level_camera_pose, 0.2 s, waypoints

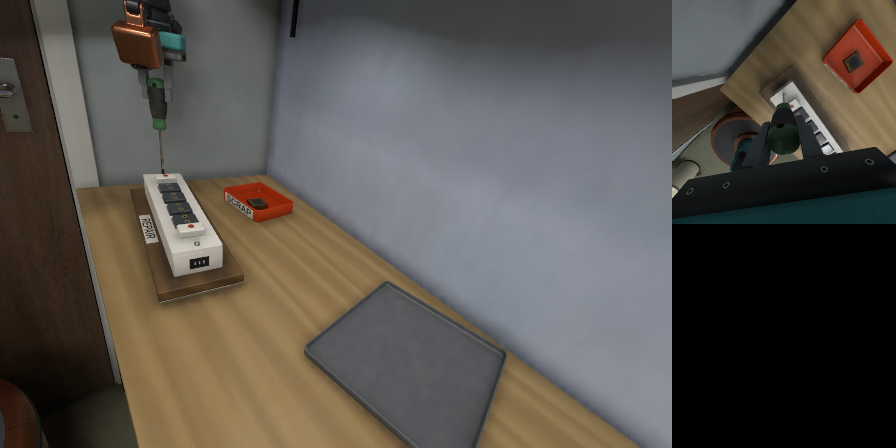R -370 124 711, 0 100 0, 98 0 19, 33. Camera 389, 9 45 89, 98 -19 0
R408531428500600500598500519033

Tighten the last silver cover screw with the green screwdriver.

R408530428500600500581500559024
